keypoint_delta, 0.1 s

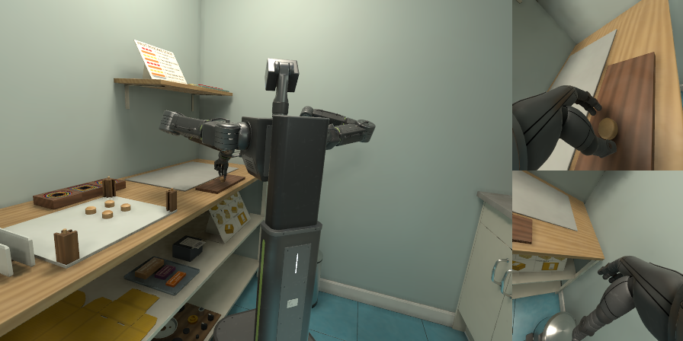R 217 180 1539, 0 100 0, -40 0 92, 81, tips 13 -10 103, 18 89 104, 3 90 105, -11 90 102, -24 88 86. L -159 355 1441, 0 100 1, 41 1 -91, 51, tips 13 -7 105, 20 -71 105, 5 -72 105, -8 -34 55, -18 -33 50. Base. Camera 406, 1 22 98, 100 -6 0

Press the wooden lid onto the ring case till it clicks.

R500500500501501500501501500 L501514500501499496498499504t500500500i500500500m500499500l500500500 B500500500
